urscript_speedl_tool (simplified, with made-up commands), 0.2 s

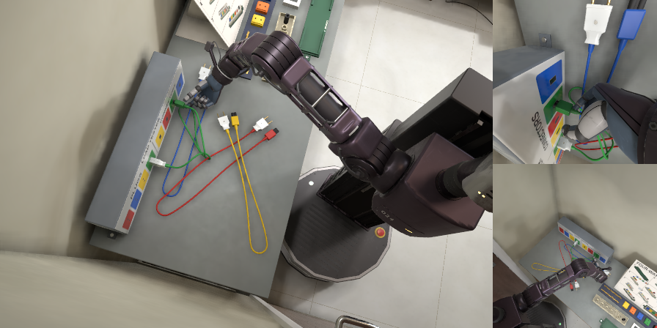R -106 1027 477, -79 0 -61, 0 100 0, 17, tips 13 19 104, 12 61 106, 6 36 62, -8 34 54, -18 32 50. Base. Camera 1915, 6 96 27, 100 -6 0

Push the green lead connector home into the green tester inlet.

speedl(in_tool([0.037, -0.026, 0.022, 0.00, 0.00, 0.00]), a=5)
rq_move(201)
set_thumb([0.000, 0.000, 0.000])
set_index([0.000, 0.000, 0.000])
set_middle([0.000, 0.000, 0.000])
set_ring([0.000, -0.005, 0.003])
set_little([0.000, 0.000, 0.000])
set_base([-0.001, 0.002, 0.00])
